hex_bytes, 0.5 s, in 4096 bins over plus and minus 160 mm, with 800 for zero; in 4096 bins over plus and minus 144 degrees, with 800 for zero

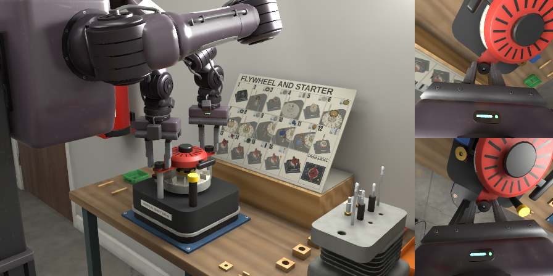R -126 398 1040, 0 100 0, 98 0 -18, 37. L 5 398 1171, 0 100 0, -98 0 17, 29. Base. Camera 598, 0 30 95, 100 0 0

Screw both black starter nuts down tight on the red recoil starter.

7FC806809801800750A1C800800800800800751A1D800800800
